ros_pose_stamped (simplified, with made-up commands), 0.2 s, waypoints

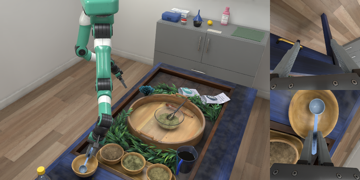R -162 -595 868, -36 7 -93, -84 42 36, 11. L 238 200 755, 48 0 -88, 0 100 0, 80. Base. Camera -253 -1595 1941, 26 79 -56, 96 -29 4
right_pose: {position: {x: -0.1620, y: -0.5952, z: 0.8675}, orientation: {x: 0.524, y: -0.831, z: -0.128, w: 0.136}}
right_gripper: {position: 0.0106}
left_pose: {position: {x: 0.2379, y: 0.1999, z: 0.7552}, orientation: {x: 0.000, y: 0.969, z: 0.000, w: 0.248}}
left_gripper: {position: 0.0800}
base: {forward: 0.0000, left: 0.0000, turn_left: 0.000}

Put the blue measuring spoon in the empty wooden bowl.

right_pose: {position: {x: -0.1616, y: -0.5959, z: 0.8606}, orientation: {x: 0.525, y: -0.831, z: -0.126, w: 0.137}}
right_gripper: {position: 0.0002}
left_pose: {position: {x: 0.2378, y: 0.2000, z: 0.7549}, orientation: {x: 0.000, y: 0.969, z: 0.000, w: 0.248}}
base: {forward: 0.0001, left: 0.0002, turn_left: 0.000}
